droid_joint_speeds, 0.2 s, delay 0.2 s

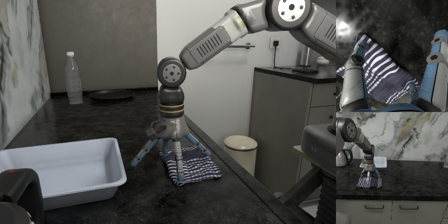R joints 12 53 72 0 55 77, 489 -98 834, 0 0 -100, 1 -100 0, 126, tips 0 -70 124, 96 0 108, 0 70 123, -96 0 108. Torso joints 184. Camera 636 452 1134, -23 -93 -28, -97 25 -1

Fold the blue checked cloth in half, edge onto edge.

[0.02, -0.03, -0.01, 0.01, 0.04, 1.51, 0.26, 0.000, 0.021, -0.003, 0.000, 0.000, 0.000, 0.000, -0.043, 0.002, 0.000, 0.000, 0.000, 0.000]
